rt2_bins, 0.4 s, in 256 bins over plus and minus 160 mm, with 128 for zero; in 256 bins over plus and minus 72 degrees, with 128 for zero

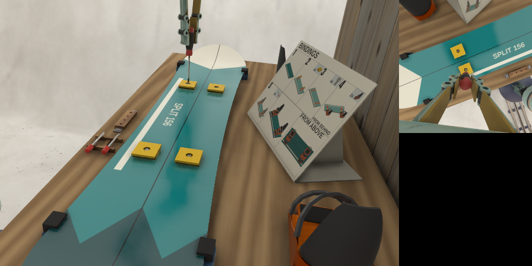R 546 -626 187, 0 -2 -100, -85 53 -1, 32. Base. Camera -764 -834 483, 88 10 -46, 14 -99 7

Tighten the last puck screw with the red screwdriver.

0 125 128 128 128 129 190 221 128 128 128
